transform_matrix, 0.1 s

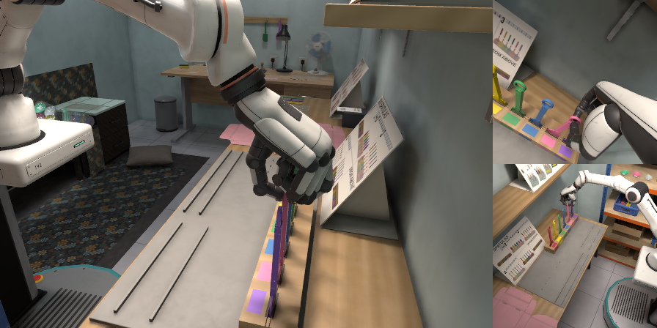R 830 -227 1027, -7 5 -100, 100 -2 -7, 0, tips 25 53 155, 26 78 157, 9 64 89, -14 61 79, -32 59 72. Base. Camera 864 -710 1315, -19 89 -42, 98 22 3
matrix: 0.027 0.997 -0.066 0.830 0.999 -0.023 0.048 -0.227 0.047 -0.067 -0.997 1.027; gripper: 0.000; thumb: 0.025 0.053 0.155; index: 0.026 0.078 0.157; middle: 0.009 0.064 0.089; ring: -0.014 0.061 0.079; little: -0.032 0.059 0.072
base: 0.000 0.000 0.000

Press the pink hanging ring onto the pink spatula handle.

matrix: 0.027 0.997 -0.066 0.830 0.999 -0.023 0.048 -0.226 0.047 -0.067 -0.997 1.025; thumb: 0.025 0.061 0.152; index: 0.028 0.068 0.152; ring: -0.015 0.060 0.080; little: -0.031 0.059 0.072
